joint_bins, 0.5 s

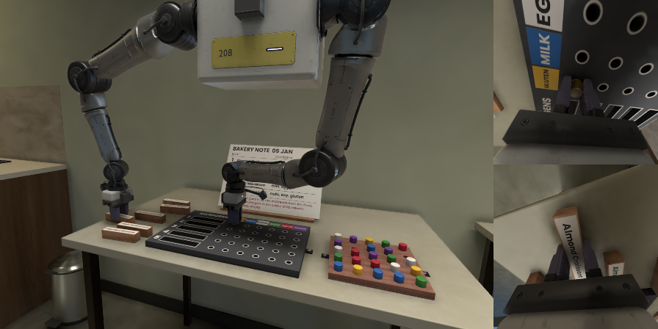R joints -1 76 -97 89 -31 -15 36, -14 -551 11, -1 0 -100, -100 7 0, 24. L joints -8 -5 -109 77 -6 -85 21, -131 -128 22, 0 0 -100, 100 3 0, 18. Torso joints 634. Camera 698 223 372, -92 -34 -16, -35 94 2

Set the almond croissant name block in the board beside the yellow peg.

128 128 128 128 128 128 128 1 128 128 128 124 128 131 128 79 128
